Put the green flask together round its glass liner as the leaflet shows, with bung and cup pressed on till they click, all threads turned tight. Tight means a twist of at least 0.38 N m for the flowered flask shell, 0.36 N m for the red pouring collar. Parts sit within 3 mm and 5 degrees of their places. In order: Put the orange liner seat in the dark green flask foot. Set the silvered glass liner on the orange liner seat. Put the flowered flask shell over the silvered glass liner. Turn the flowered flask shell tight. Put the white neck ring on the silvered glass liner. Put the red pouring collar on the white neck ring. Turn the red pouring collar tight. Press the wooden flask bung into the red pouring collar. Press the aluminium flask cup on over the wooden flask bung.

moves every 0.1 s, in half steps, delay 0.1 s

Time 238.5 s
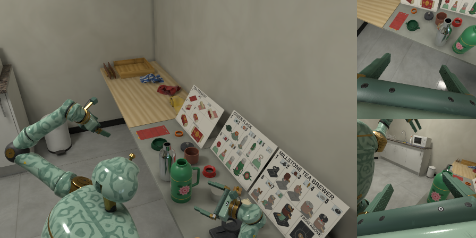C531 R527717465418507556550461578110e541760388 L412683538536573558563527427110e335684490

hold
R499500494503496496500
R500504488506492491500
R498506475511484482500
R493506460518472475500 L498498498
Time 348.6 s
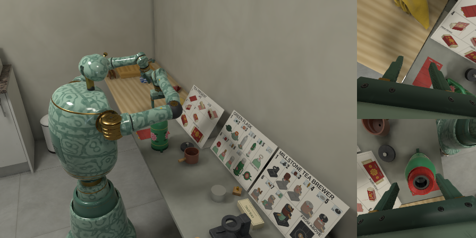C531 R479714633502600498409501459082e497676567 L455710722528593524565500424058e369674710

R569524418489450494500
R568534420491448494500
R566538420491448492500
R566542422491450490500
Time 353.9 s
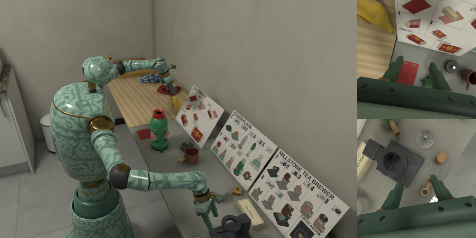C531 R539748452536592483457500410061e449684454 L490710696533593516545500410058e404674705

R514546407499520496500
R513554413499518496500
R510564431496516497500
R508570453496516497500e544520530
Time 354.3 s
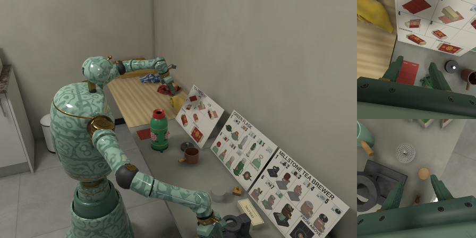C531 R542761430535591476443500418061e457687458 L490710696533593516545500410058e404674705

R504558476498510498500
R503536494
R498518502
R500504502
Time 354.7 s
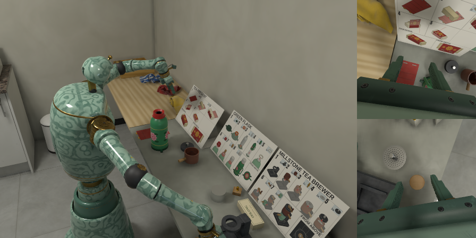C531 R543770427534590474440500420061e461690462 L490710696533593516545500410058e404674705

R500500500
hold
hold
R500506500
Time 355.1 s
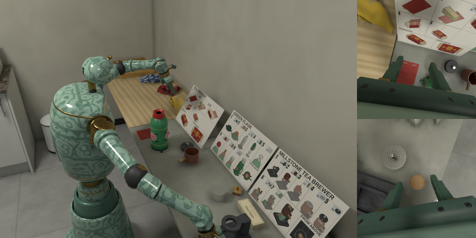C531 R543770427534590474440500420061e462690462 L490710696533593516545500410058e404674705

R500514500
R500524500
R500528502
R500524500
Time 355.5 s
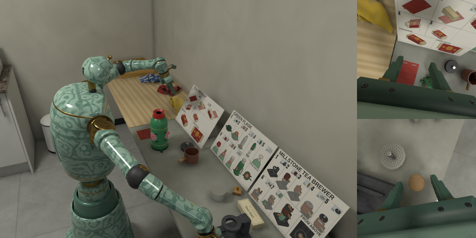C531 R543775427534590474440500420061e464693464 L490710696533593516545500410058e404674705

R500518500
hold
hold
hold
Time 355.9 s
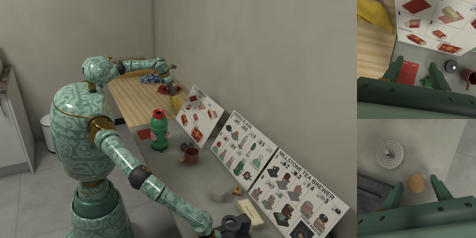C531 R543777427534590474440500420061e465695465 L490710696533593516545500410058e404674705

R500500500500502500460
R500500500500502500460
R500500500500500500460
R498498500500500500490
R498498500500500500490
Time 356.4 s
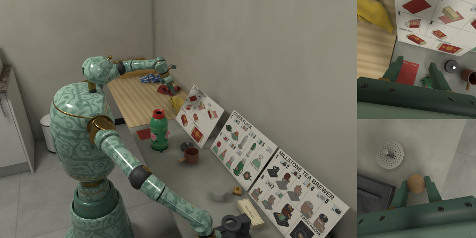C531 R543778427534590474439500421036e465695465 L490710696533593516545500410058e404674705

R500498500500500500490
hold
hold
hold
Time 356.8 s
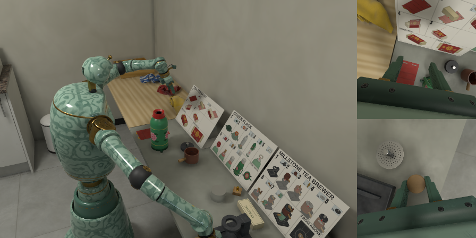C531 R543778427534590474439500421036e465695465 L490710696533593516545500410058e404674705

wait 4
R498500498
hold
hold
hold
R498484502500498500500
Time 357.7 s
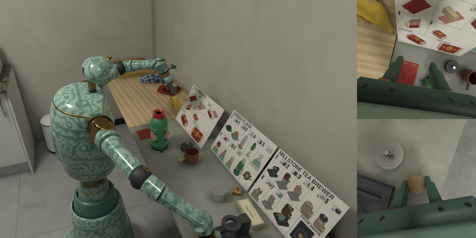C531 R543778427534590474439500421036e465695465 L490710696533593516545500410058e404674705

R497464506500496500500
R493440519500490500500
R487426538500484500500
R480424559500480500500
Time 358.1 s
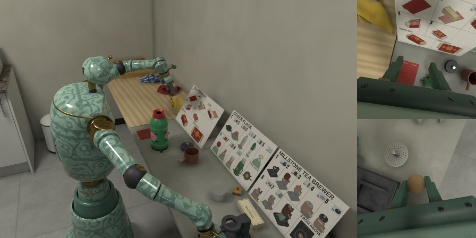C531 R542768430535590475444499417036e461690461 L490710696533593516545500410058e404674705

R475428575502478500500
R473434585502476500500
R472440591500476500500
R470446592500476500500
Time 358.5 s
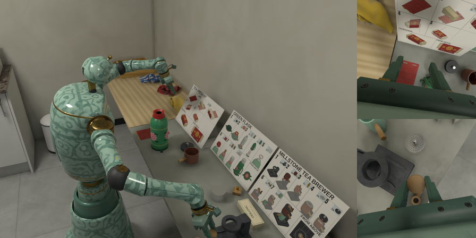C531 R536752449540590482460499408036e445684452 L490710696533593516545500411058e404674705

R470450594502476502500
R468452596502478502500
R467454598502478500500e485500493
R467458598502476500500e492504497
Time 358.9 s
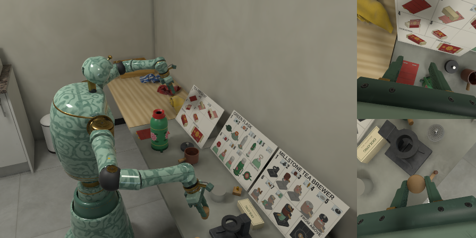C531 R530741470543590489476500403036e440683450 L490710696533593516545500411058e404674705

R469460598502476502500e502502500
R469462600502476502500
R466462602500476502500
R465464601500476502500
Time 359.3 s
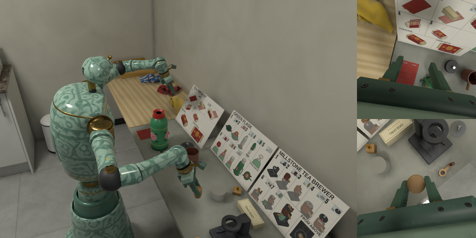C531 R523732492543590497494499400036e441682451 L490710696533593516545500411058e404674705

R466466602502476502500
R466466602502476502500
R466466604500476500500
R464468603500476500500
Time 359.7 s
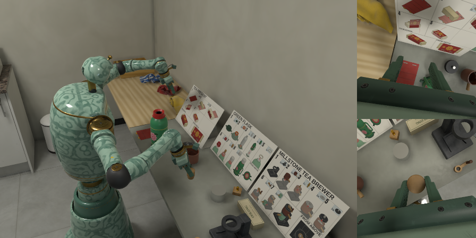C531 R516725514543590504512499401036e449682454 L490710696533593516545500411058e404674705

R464470603502478502500
R466470604502478502500
R464472603500476502500e569486548
R465472601500476500500e566478554
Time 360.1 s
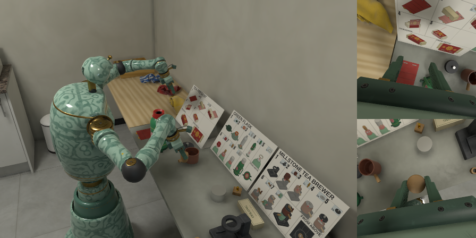C531 R509719534542590511526500403036e460681460 L490710696533593516545500411058e404674705

R465472601502476500500e565478562
R464474603502476500500e565484570
R464474603502476500500e563484582
R464474603500476500500e559480585
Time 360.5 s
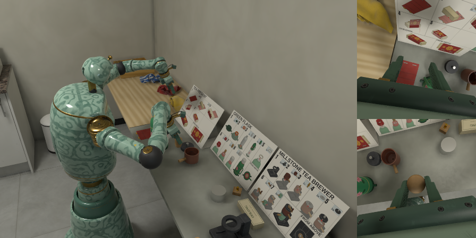C531 R502713557539590518543499410036e475677474 L490710696533593516545500411058e404674705

R464476603500478500500e552474590
R463478601502478502500e543480593
R463478601502476502500e535480593
R465480601502476500500e529484594
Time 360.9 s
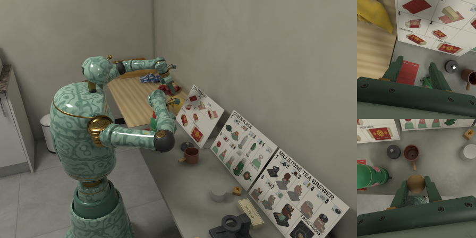C531 R493707583534591525560500420036e488670500 L490711696533593516545500411058e404674705

R464482603502478500500
R464484603502478500500
R464484603502476498500
R464486603502476498500
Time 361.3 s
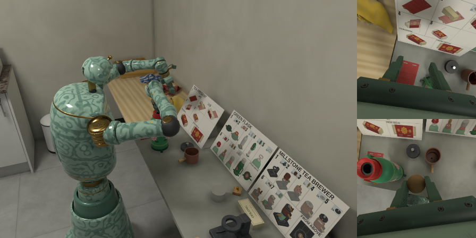C531 R485704606529591530573499432036e492667522 L490710696533593516545500411058e404674705

R464488603502478500500
R464494603502476500500
R464500603502476500500
R465510598502478500500
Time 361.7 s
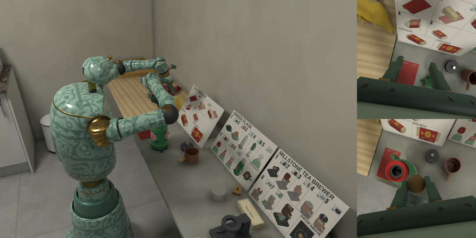C531 R477703629523591535584500445036e489665543 L490710696533593516545500411058e404674705

R469520586502480498500
R480526556502486498500
R491526527502490500500
R499516508
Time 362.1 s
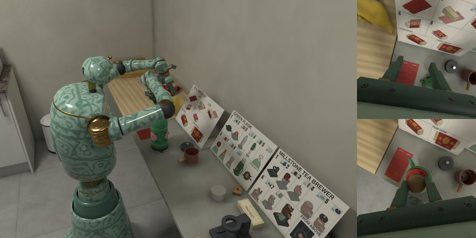C531 R473707642520591537589499455036e486668554 L490710696533593516545500411058e404674705

hold
hold
hold
R498510500
R498520500
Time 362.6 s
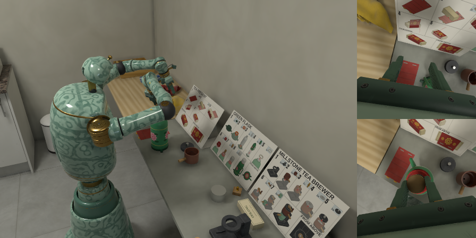C531 R473709643519591538590500456036e486669555 L490710696533593516545500410058e404674705

R498526500
R498530500
R498530500
R498524500
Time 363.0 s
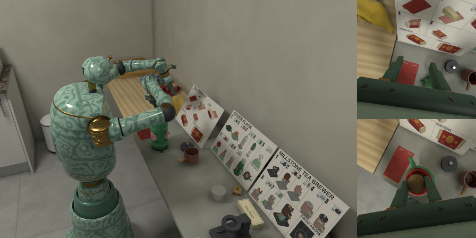C531 R473715643519591538590500456036e487673555 L490710696533593516545500410058e404674705

R498520498
R500522498
R500520500
R500524500
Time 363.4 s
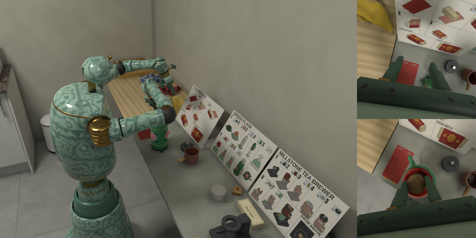C531 R472718643519590539590499456036e487675554 L490710696533593516545500410058e404674705

hold
hold
R500512500
R500506500
R500500500500500500500
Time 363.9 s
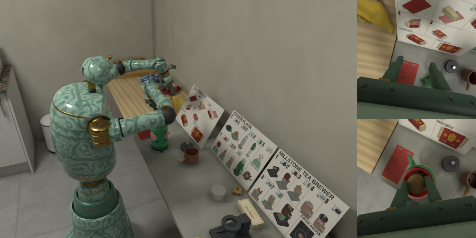C531 R472719643520590539590499456036e487676554 L490710696533593516545500410058e404674705

R500496500
hold
hold
hold
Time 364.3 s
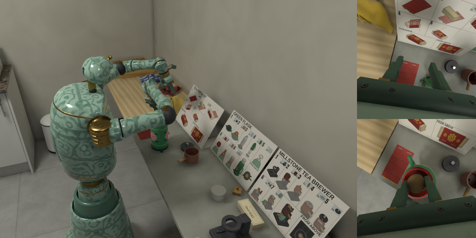C531 R473719643519590539590500456036e487676554 L490710696533593516545500410058e404674705

R498496500500500500512
hold
hold
hold
R500500498
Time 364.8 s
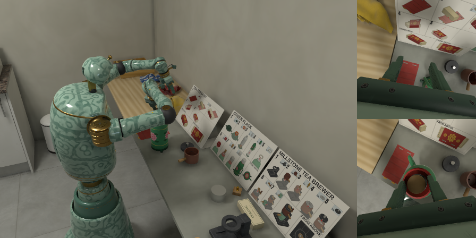C531 R473719643519590539590500456048e487675555 L490710696533593516545500410058e404674705

hold
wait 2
R498486500
R500468498500502500504
R511452484500506500500
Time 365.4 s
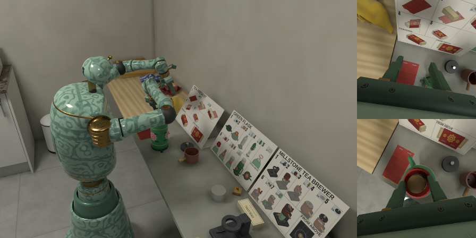C531 R473715643519590538590500455052e487673554 L490710696533593516545500410058e404674705

R524444468500510500505
R542460442500516500500
R558486423498520500506e520496430
R563504415498522502500e522512420
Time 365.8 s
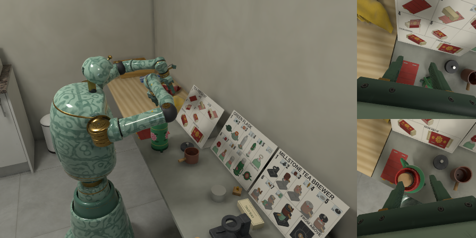C531 R480707633523590537585500447063e489668547 L490710696533593516545500410058e404674705

R563512413500522502505
R563520415498520500500
R563524415498520500506
R561526415498522500500
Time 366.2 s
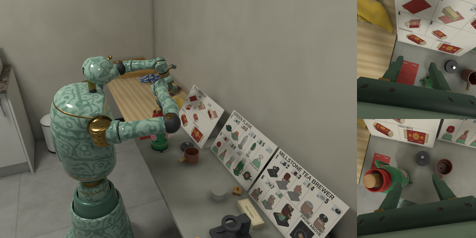C531 R496711612528590532574500433074e493672525 L490710696533593516545500410058e404674705

R561530415498522500505
R559532417498520502500
R561532417498520502506
R560534419498522500500
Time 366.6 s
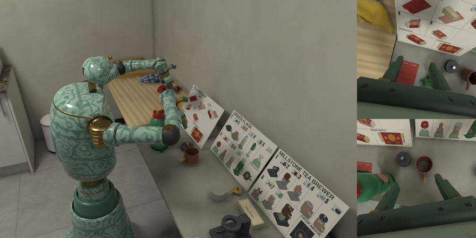C531 R509718593532591526563500422085e491677507 L490710696533593516545500410058e404674705

R558534419500522500505
R556536418500522500500
R558538419498520500506
R558540421498520502500
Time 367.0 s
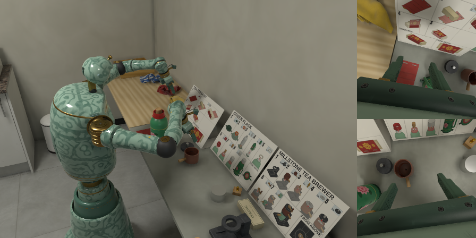C531 R521726577536591521551500414096e488681497 L490710696533593516545500410058e404674705

R558540423500522500500
R556542422500522500500
R554544420500522500500
R556546422500520500500
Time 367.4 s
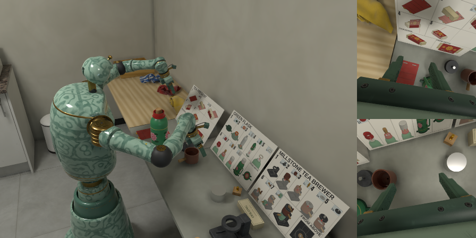C531 R535736557538592514534500406096e483686485 L490710696533593516545500410058e404674705

R555548424498520500503
R553552424498522500500
R551556426500522500500
R548560431500520500500
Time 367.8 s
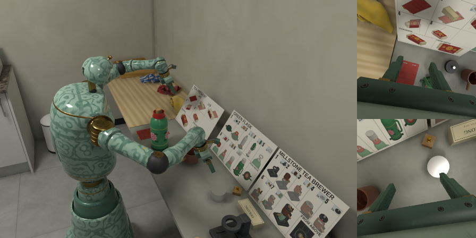C531 R547748540539592507518500402099e480691481 L490710696533593516545500410058e404674705

R546564435500520500500
R537570447500520500500
R529572462500518500500
R516558480500512498500
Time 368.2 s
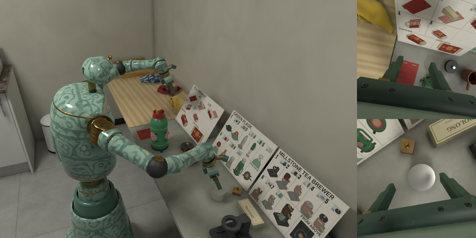C531 R556764528538592502504500400099e480697483 L490710696533593516545500410058e404674705

R503538494
R498516500
R498504502
hold
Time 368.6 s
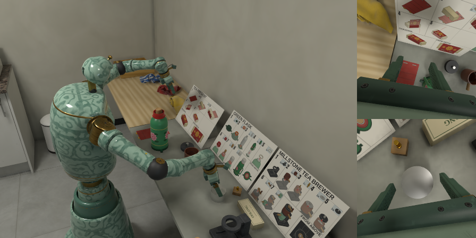C531 R556769527539592501502500400099e480700484 L490710696533593516545500410058e404674705

hold
R500508500
R500518500e505500507
R500526502e505504509
